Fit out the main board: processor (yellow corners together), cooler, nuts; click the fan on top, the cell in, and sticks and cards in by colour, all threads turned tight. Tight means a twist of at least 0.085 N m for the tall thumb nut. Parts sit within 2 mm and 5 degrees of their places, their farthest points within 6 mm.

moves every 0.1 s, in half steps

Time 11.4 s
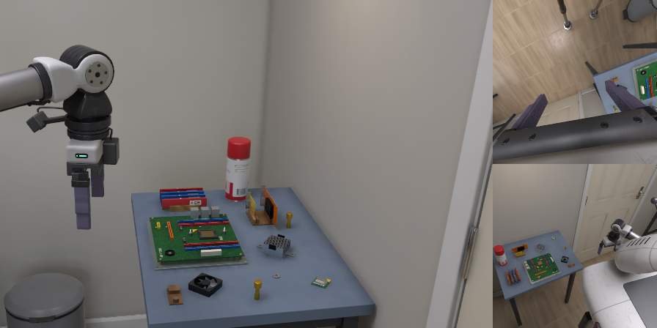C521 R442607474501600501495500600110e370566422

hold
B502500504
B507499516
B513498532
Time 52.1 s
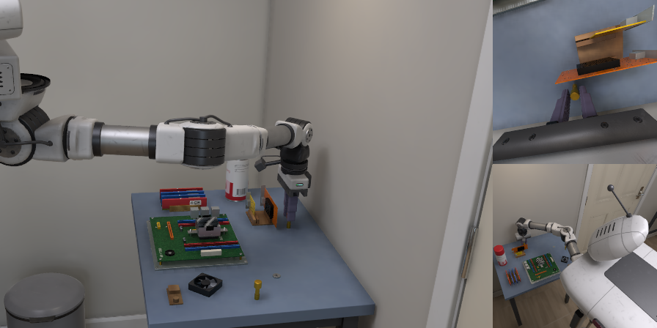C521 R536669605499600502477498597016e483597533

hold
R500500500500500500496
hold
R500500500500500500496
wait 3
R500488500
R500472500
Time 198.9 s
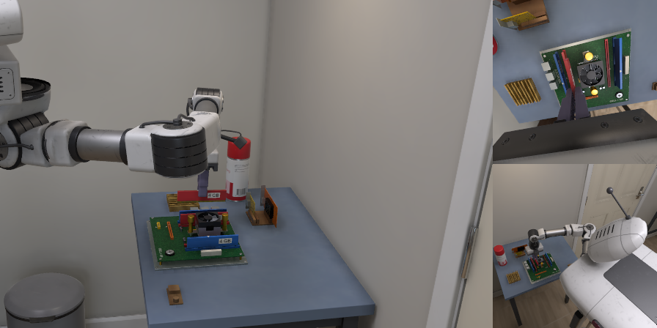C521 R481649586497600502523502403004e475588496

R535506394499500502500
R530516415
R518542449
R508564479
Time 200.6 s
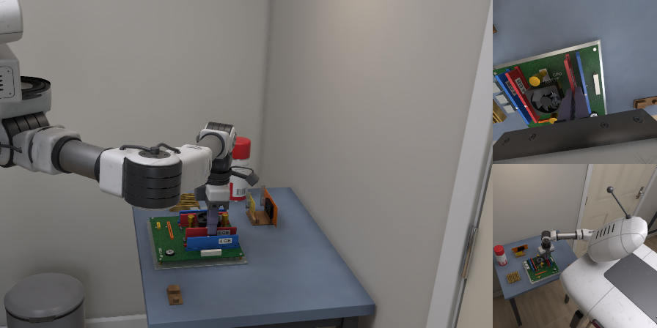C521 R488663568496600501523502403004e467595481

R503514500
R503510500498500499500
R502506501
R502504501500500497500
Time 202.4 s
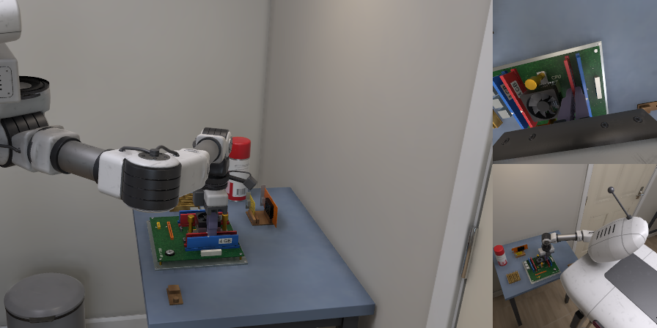C521 R488666568500600501523501403004e467596481

R500506500
R500498500
R500496500
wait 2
R499498502500500500510
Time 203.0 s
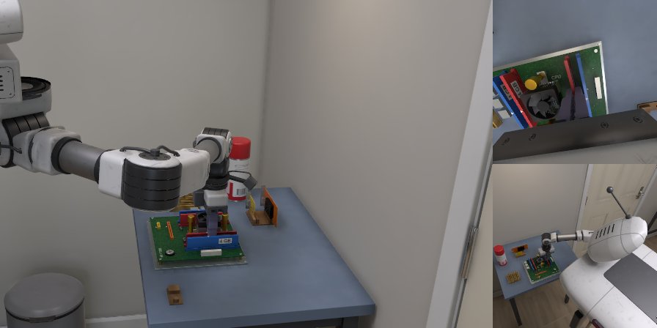C521 R488666568500600501523501403004e466596480

R500500503500500500509
hold
R499500502
hold
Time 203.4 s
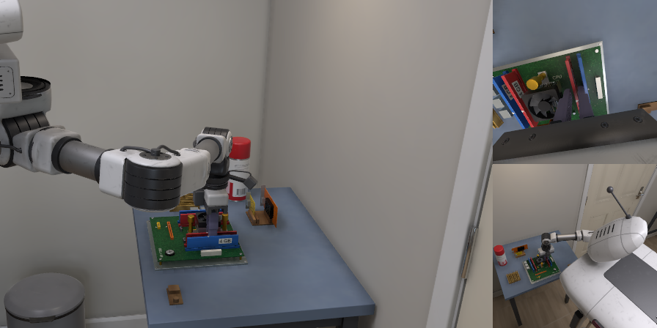C521 R488666568500600502523502403013e467596481

hold
hold
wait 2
R500488500
R500472500e498494499
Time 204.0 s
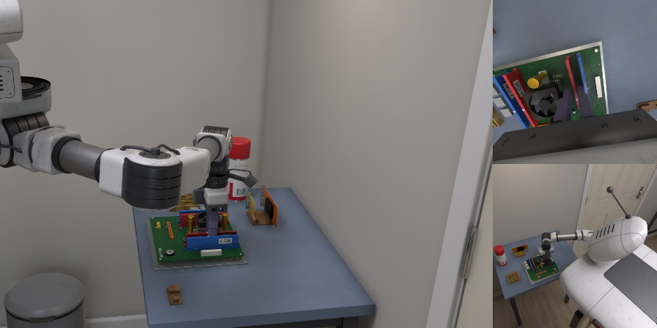C521 R488665568500600501523501403013e467595481

R500452503500498500500
R506440509500492500500
R515454531502472501500
R527478554503450502500
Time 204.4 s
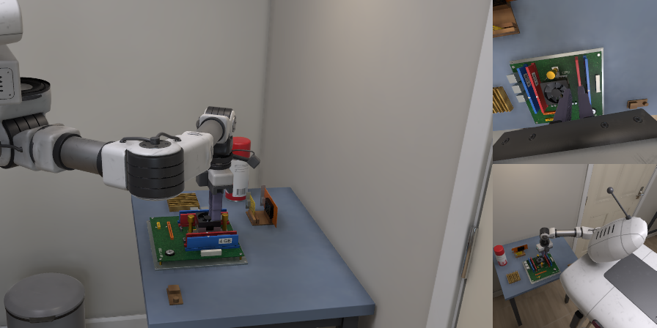C521 R490654572499600502536502407013e468591483

R539494578503430502500
R546498593504416501500
R548500600506410499500
R548502600505410496500
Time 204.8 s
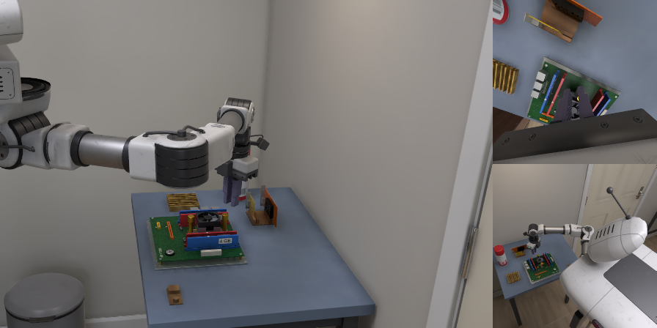C521 R500654592497600504583505444013e477593500

R548508600506410495500
R550512598506410495500
R547518594505416496500
R541518582505424496500
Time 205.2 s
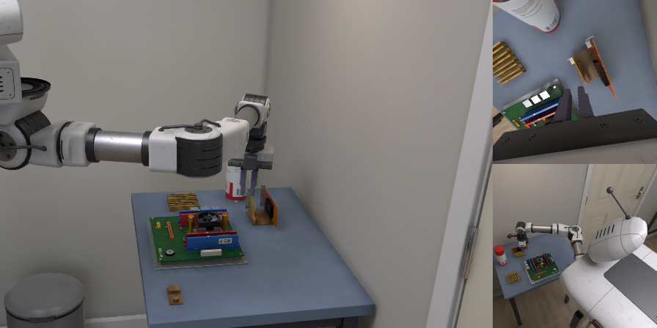C521 R509656612497600506600503504013e482596520

R527514557505448496500
R516506532504472495500
R509500511502488497500
hold
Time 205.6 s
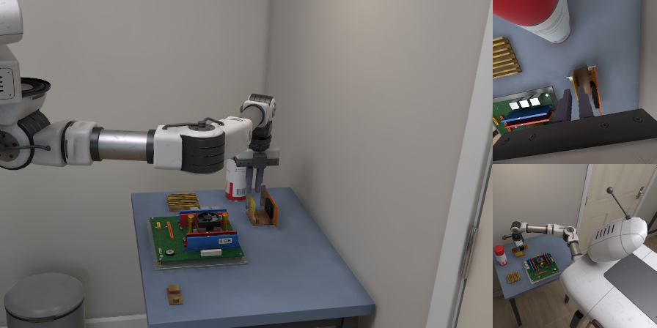C521 R513657618497600508597501524013e483598529

R501500498500500500500
hold
R500500500
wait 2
R500514500500498500500
R500530500500494500500
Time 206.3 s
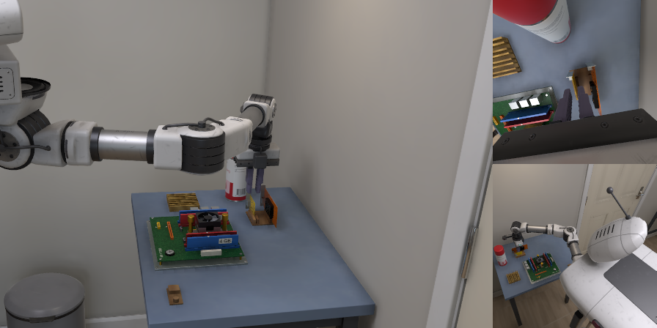C521 R513658618497600508597501524013e483598529

R500538500
R500534500
R500520500
hold
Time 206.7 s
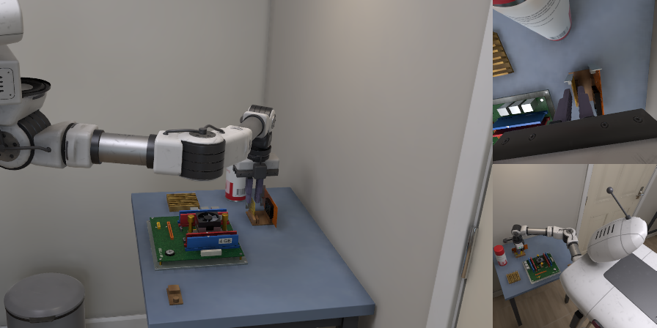C521 R513665618497600508597501526013e483601529

hold
R500500500501500498487
hold
hold
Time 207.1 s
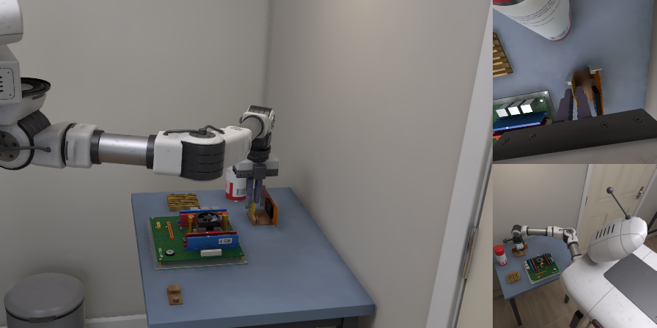C521 R513665618498600508597500526009e483601528

hold
hold
hold
R500488500
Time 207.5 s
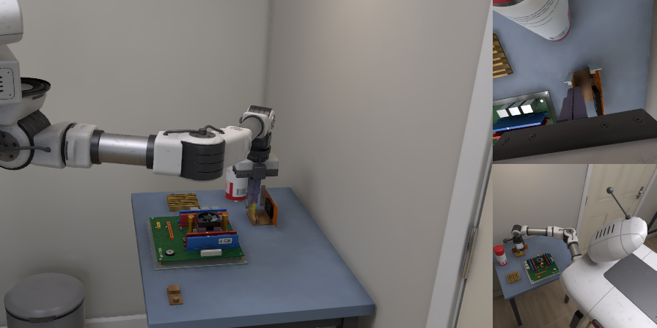C521 R513665618498600508597500525000e483601528

R500472500
R500440500
R498416499
R483430490
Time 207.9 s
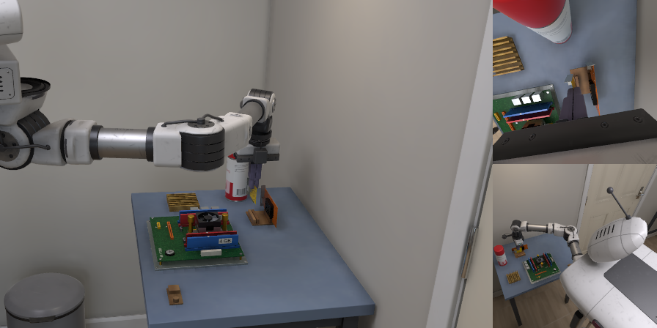C521 R512652617498600509597500526000e483596528

R464454481
R435478467499500502500
R410492454
R396500446500502503500
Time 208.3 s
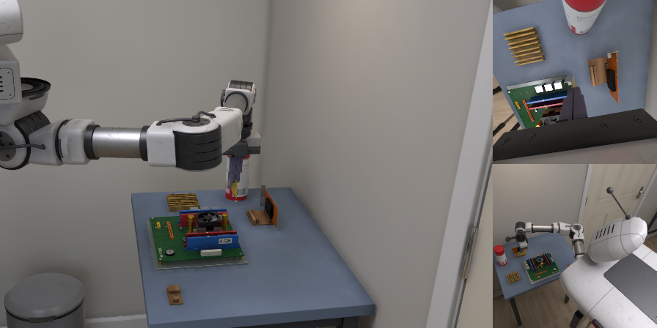C521 R500648611498600508597500526000e482592518

R393502444
R390502444500502500500
R388500443500502500500e482500437
R388500443499502502500e482500447
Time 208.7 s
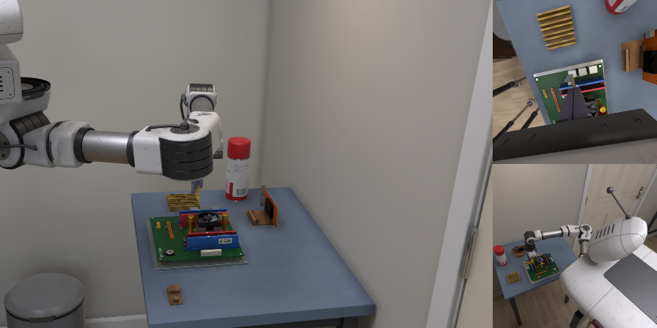C521 R474648598499600509597499524000e478591504

R391506445499502502500e483502453
R404526452499502502500
R422544460500502503500
R452546477
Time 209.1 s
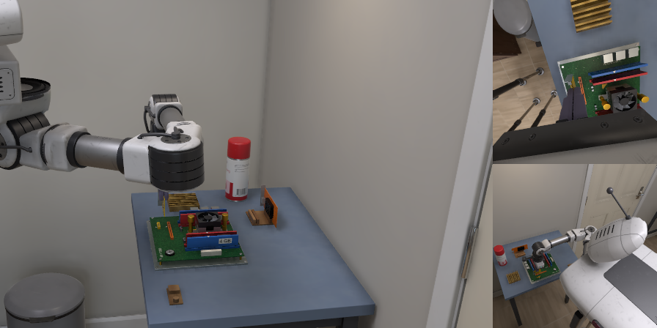C521 R455654588498600509597500523000e475593496

R480534490
R494518498
hold
hold
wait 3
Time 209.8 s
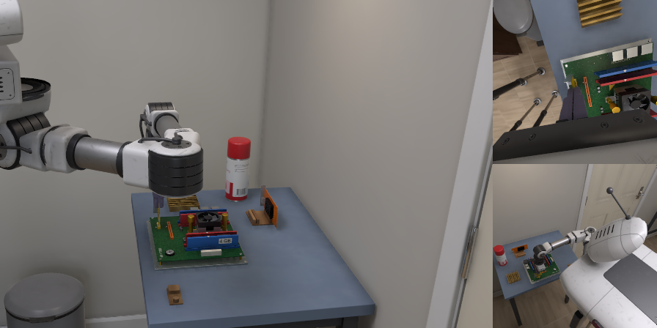C521 R454657588497600509597500523000e475595495

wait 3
R500506500
R501512498498500499500
R501514498
R500512497
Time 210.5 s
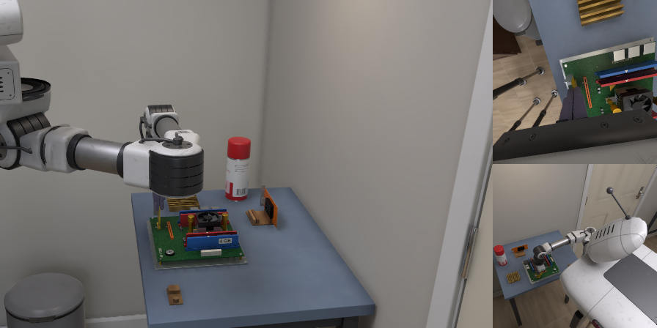C521 R454659588498600508597500523000e475595495

hold
R501502498
R500502500
R500504500
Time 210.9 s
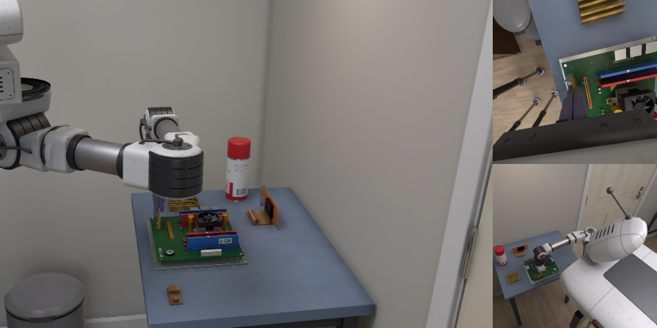C521 R454660587498600508597500523000e475596495

hold
hold
R500510500
R500518500
R500528500
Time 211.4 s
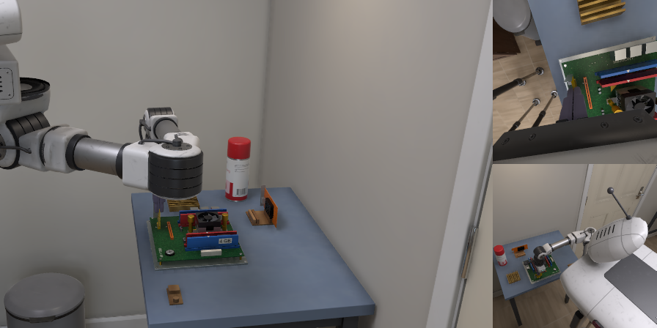C521 R454660587498600508597500523000e475596495

R500534500
R500536500
hold
R500534500
R503504502500500500500
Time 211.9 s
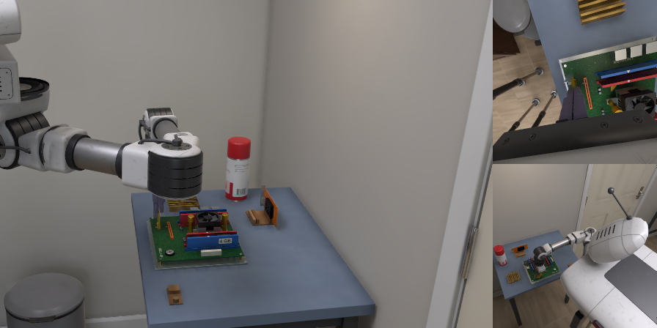C521 R454660587499600508597500523000e475596495

hold
hold
hold
hold
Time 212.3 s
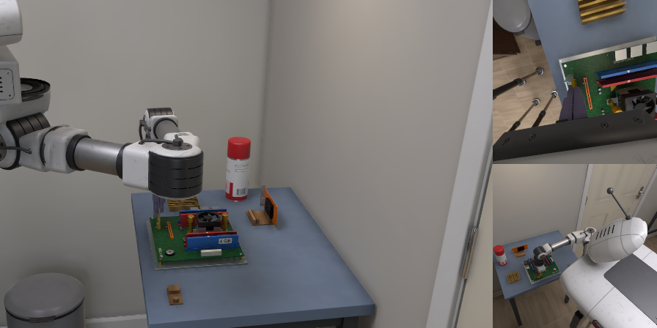C521 R454660587498600508597500523000e475596495

R503500502500500500500
R504498501
R504496501500500500500
hold
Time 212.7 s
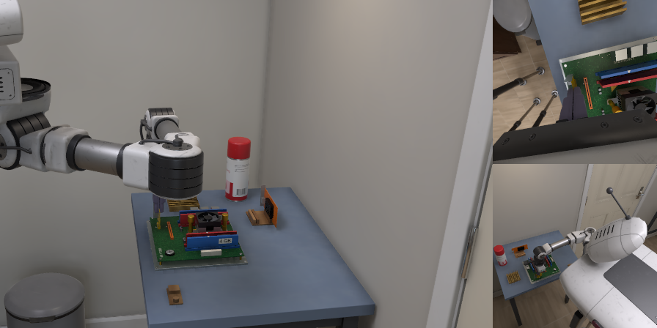C521 R454660587497600508597501523000e475596495

hold
R504500501501500498513
hold
R504502501
hold
R500500500500500500500
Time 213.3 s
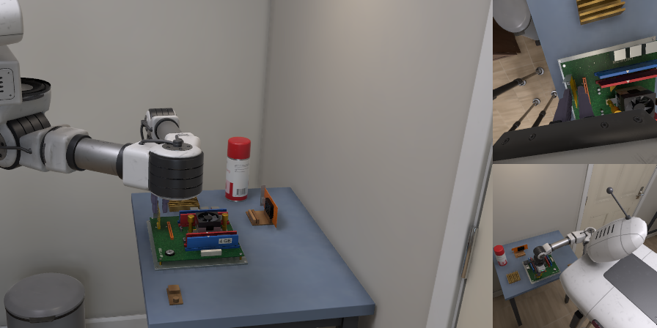C521 R455660587498600508597500523013e475596495

hold
hold
hold
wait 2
R500488500
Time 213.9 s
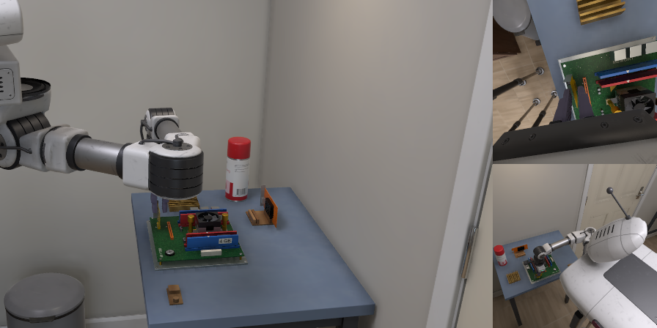C521 R454660587498600508597500523013e475596495

R502474501
R511464505
R527464510
R557476524497500500500
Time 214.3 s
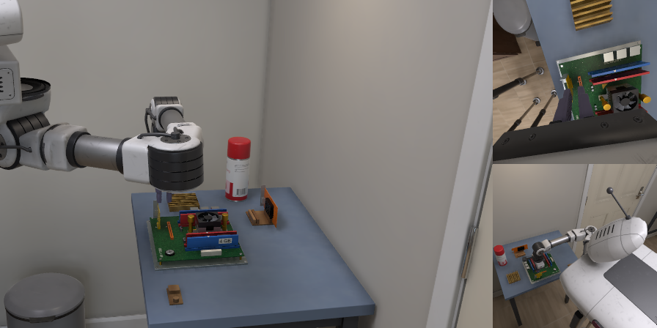C521 R459653589498600508597500523013e475592495

R586492535
R604500544496500499500
R611502544
R613500546497500498500
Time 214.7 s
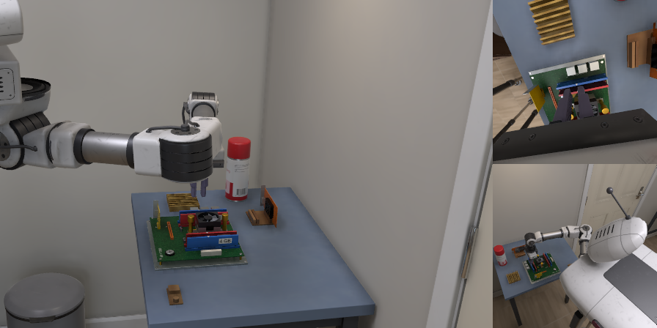C521 R480653598497600505597501523013e478592504

R615502547
R613502548497500498500
R613500548
R613500548498500496500
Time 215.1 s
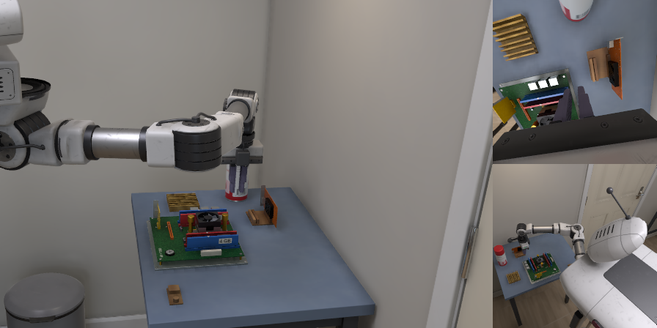C521 R504653608498600503597501523013e482592517

R610500546498500496500
R598500539497500498500
R578502532
R547506520
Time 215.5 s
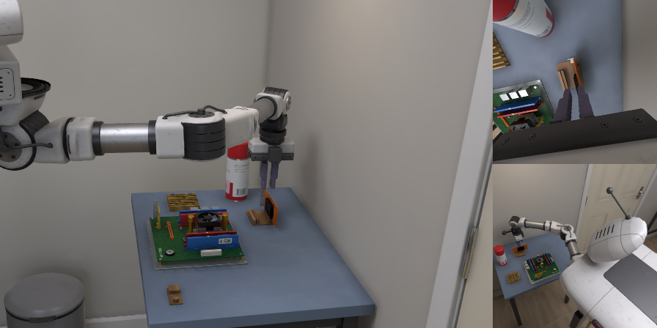C521 R523653616498600501597502523013e483593534

R523510509
hold
R502504501
hold
hold
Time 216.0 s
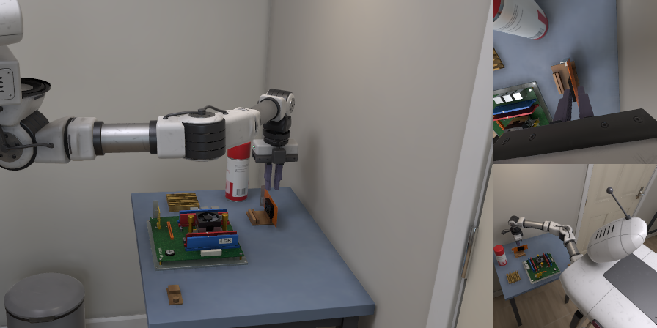C521 R525655616499600502597501523013e483594536

hold
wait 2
R498514499
R497526498498500499500
R497534498
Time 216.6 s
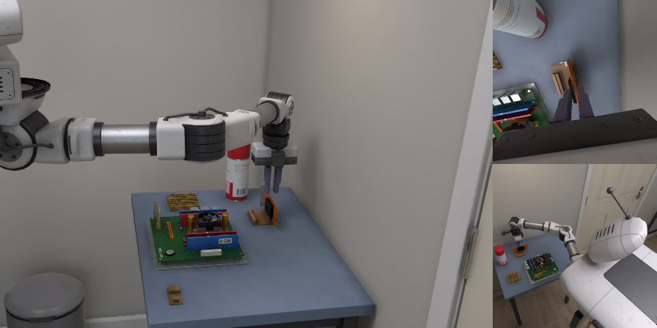C521 R524657616499600501597500523013e483595536

R498530499
R498520499
hold
hold
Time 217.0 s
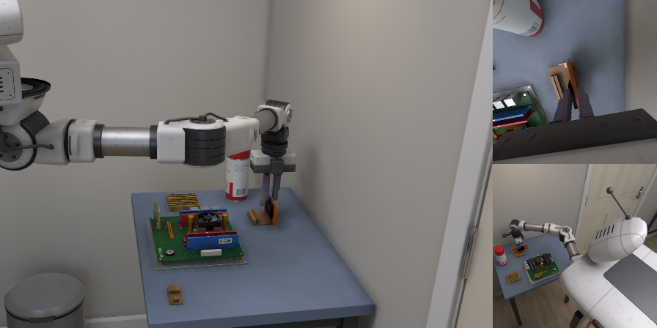C521 R524662616499600501597500523013e483597536

R500500500500500500487
hold
hold
hold
hold
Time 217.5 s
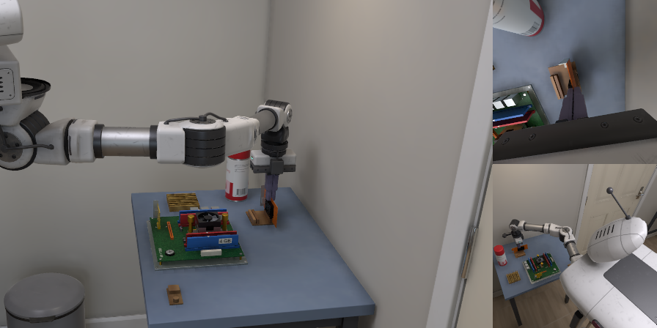C521 R524662616500600501597500523000e483597536

hold
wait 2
R500486500
R500470500
R500440500
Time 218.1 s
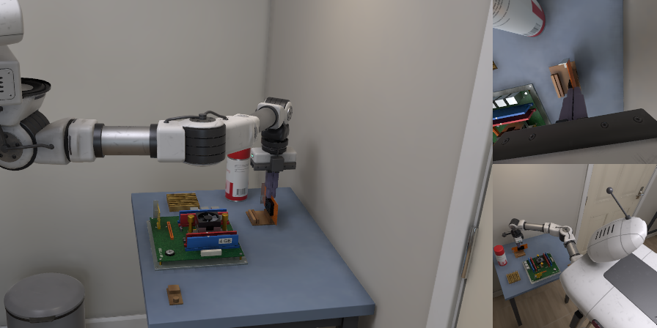C521 R524659616500600501597500523000e483595535

R500418500
R498414499
R491428496
R469458482
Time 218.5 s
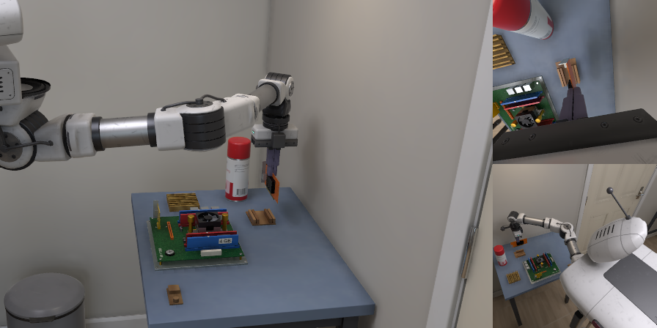C521 R523643616500600501597500523000e483587535

R440484466502500501500
R417498451
R401500442502500501500
R392500438502500501500
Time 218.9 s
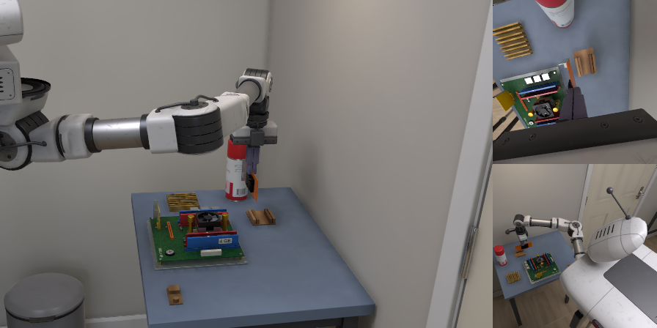C521 R507640606500600502597500523000e481584519

R389500438503500502500
R389502438
R390500440
R390500440502500501500e473502428
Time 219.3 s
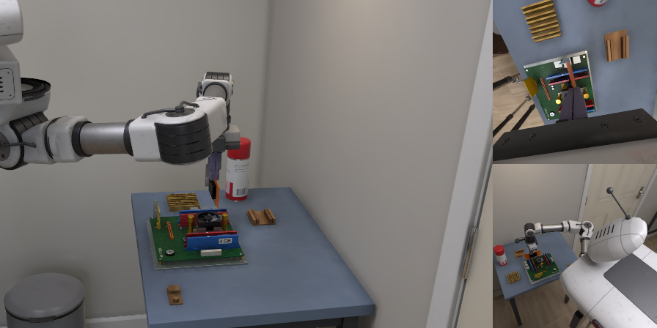C521 R484640593500600503597499523000e476583502

R392500441503500502500
R407508447
R426518458
R455542477
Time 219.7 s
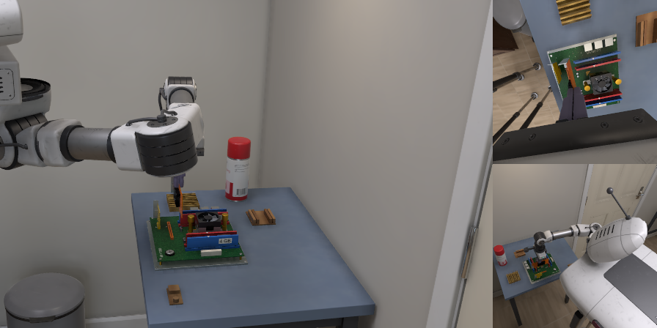C521 R466641583500600505597499523000e471584490

R480562490
R497558498
R500538500
R500518500
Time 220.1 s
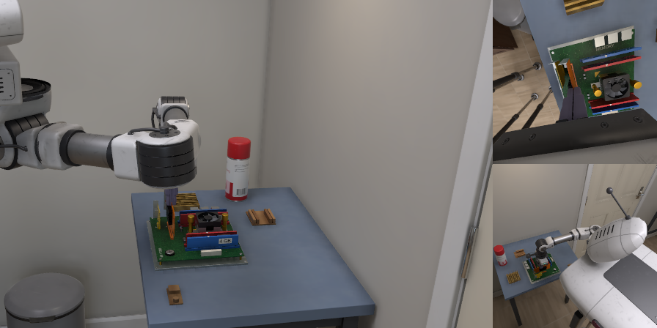C521 R462653581499600505597500523000e471589489

hold
hold
hold
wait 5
R500508500502500501500e500496500
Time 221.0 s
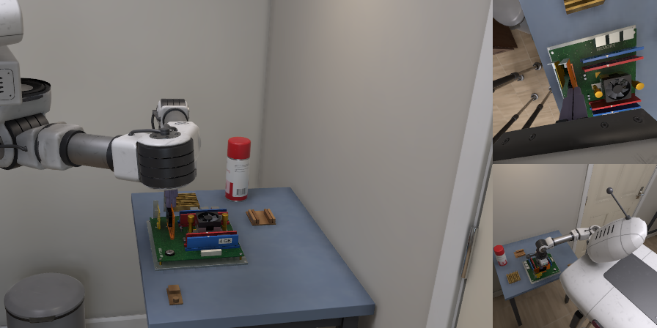C521 R462654581499600505597500523000e471589489

R500514500e501504496
R500514497e500506497
R500510497
R501504498497500500500
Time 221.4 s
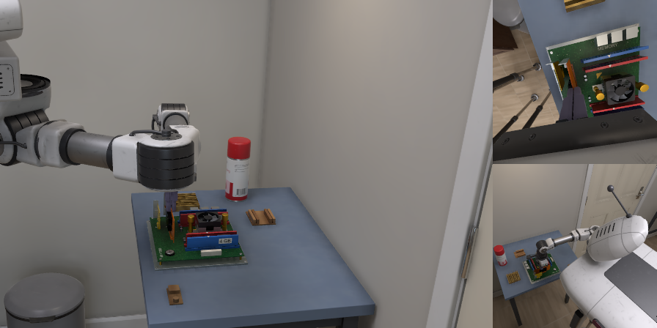C521 R462656581498600506597500523000e471590488

R499504502496500499500
R498504503494500498500
R498504503494498498500
hold
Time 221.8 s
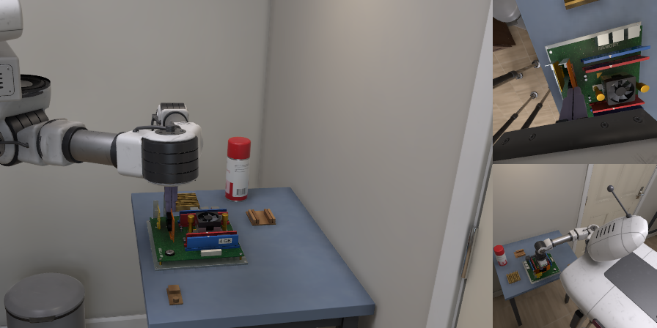C521 R462657581499600502597500523000e473588492

R500502500
hold
hold
R500510500
R499518502
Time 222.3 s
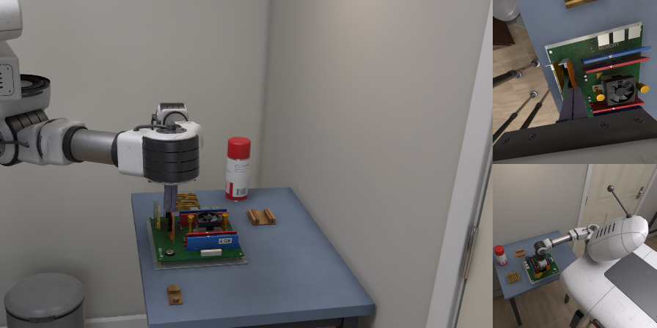C521 R462657581500600501597500523000e473588492

R499526502
R499534502
hold
hold
R500524500
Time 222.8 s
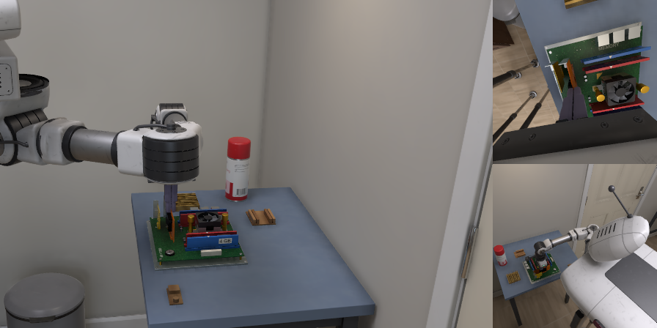C521 R462657582500600501597500523000e473588493

R499514502
R499506502
R499498502
R499496502
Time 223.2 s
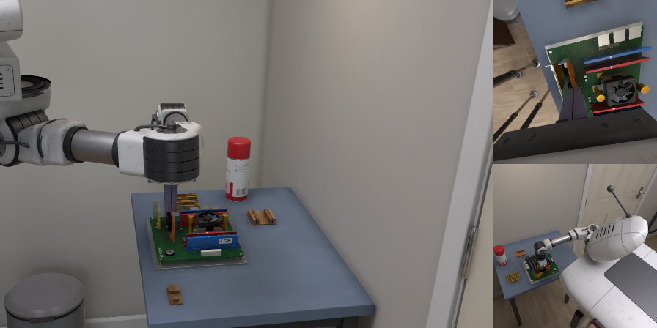C521 R462657582499600501597501523000e473588492

hold
hold
R499498502502500501512
R499500502
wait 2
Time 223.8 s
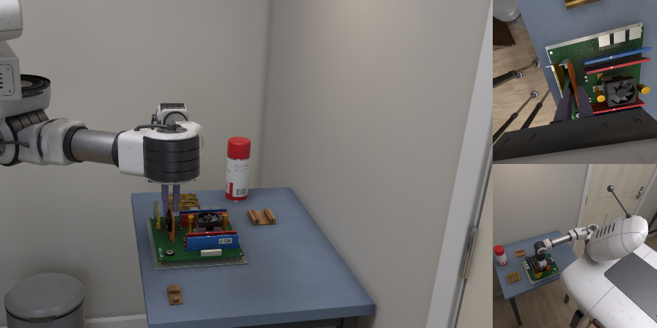C521 R462657582499600501597501523012e473588492

hold
R501488498
R501470498500500500540
R500440500500500500540
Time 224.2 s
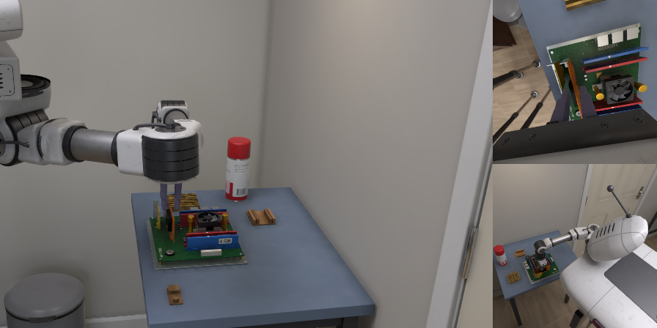C521 R462654582499600501597501523026e473587492

R500416500500500500540
R500404500500500500529
R502408501
R502430501
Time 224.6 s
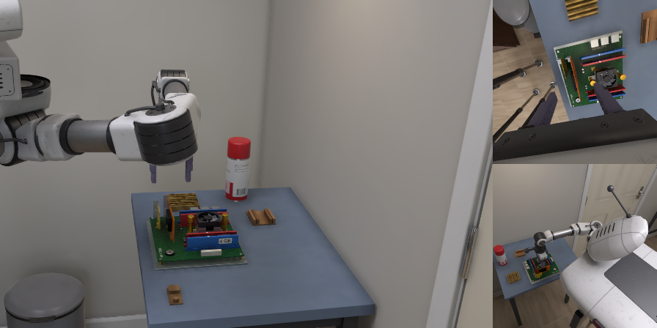C521 R462638581499600502597500524070e471577491

R500458500
R500480500
hold
hold
